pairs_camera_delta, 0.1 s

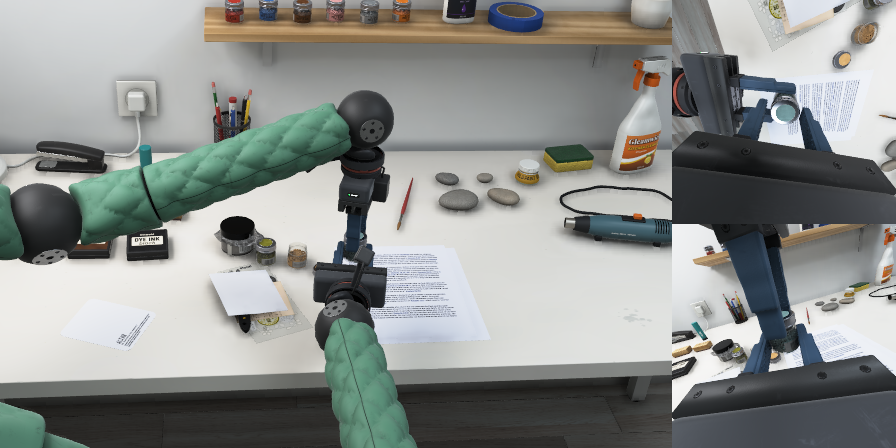R 31 45 1548, 9 -53 85, 100 9 -5, 35. L 33 19 1530, -5 85 52, 21 -50 84, 46. Camera 1754, 5 -84 -54

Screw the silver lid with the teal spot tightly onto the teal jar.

R: position x=+0 y=+0 z=+0 grip=-10 | L: position x=+0 y=+0 z=+0 rotation rx=+0.1 ry=-0.2 rz=-0.1
